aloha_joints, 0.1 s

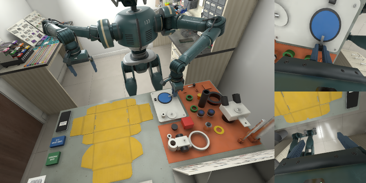R joints 1 109 15 123 -65 92 -144, 320 -358 246, 0 0 -100, 0 -100 0, 110. L joints 96 34 -112 101 -89 71 -24, 451 139 42, 0 0 -100, -100 0 0, 14. Torso joints 403. Base. Camera 960 -92 667, -69 1 -73, 15 98 -14
[1.676, 0.601, -1.952, 1.767, -1.546, 1.240, -0.426, 0.13, 0.016, 1.903, 0.267, 2.151, -1.139, 1.613, -2.510, 1.00, 0.403, 0.000, 0.000, 0.000]

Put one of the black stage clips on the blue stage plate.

[1.672, 0.598, -1.956, 1.767, -1.555, 1.236, -0.420, 0.00, 0.013, 1.905, 0.268, 2.150, -1.138, 1.611, -2.511, 1.00, 0.403, 0.000, 0.000, 0.000]
